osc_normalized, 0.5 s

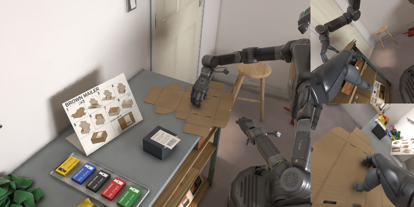R 501 -89 797, 1 1 -100, 25 97 1, 74, tips 15 2 124, 21 91 126, 4 90 125, -12 92 122, -27 93 108. L 248 51 738, 11 -38 -92, -25 89 -39, 96, tips 15 12 123, 21 -105 124, 4 -106 125, -13 -107 122, -28 -104 102. Base. Camera 388 1369 1831, 20 -78 -59, -97 -25 0

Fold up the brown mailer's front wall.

[0.000, 0.000, 0.000, 0.000, 0.000, 0.000, -0.49, 0.002, 0.007, 0.004, 0.000, 0.000, 0.000, 0.006, 0.007, 0.001, 0.000, 0.000, 0.000, 0.000, 0.000, 0.000, 0.017, -0.006, 0.001, 0.000, 0.000, 0.000, -1.00, 0.000, 0.000, 0.000, 0.000, 0.000, 0.000, 0.000, 0.000, 0.000, 0.000, 0.000, 0.000, 0.000, 0.000, 0.000, 0.000, 0.000, 0.000]
